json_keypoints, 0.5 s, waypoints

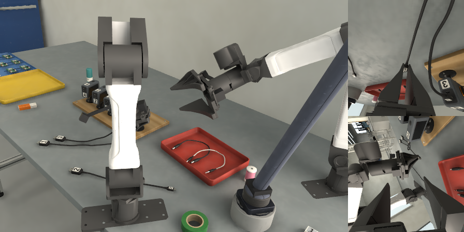R 326 114 170, -5 90 -44, 4 -44 -90, 75. L 316 272 38, -8 -31 -95, 97 -23 -1, 10. Camera -471 347 563, 84 -24 -48, -23 -97 7
{"right": {"points": [332.6, 6.0, 221.9, 324.4, 134.4, 212.3, 327.8, 93.1, 126.8]}, "left": {"points": [325.1, 308.8, 151.8, 330.5, 268.7, 37.8, 301.2, 275.5, 38.0]}}

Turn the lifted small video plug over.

{"right": {"points": [328.9, 46.6, 203.0, 320.7, 175.0, 193.1, 323.5, 133.4, 107.7]}, "left": {"points": [317.2, 321.9, 221.8, 331.4, 248.8, 127.1, 311.4, 248.0, 126.8]}}
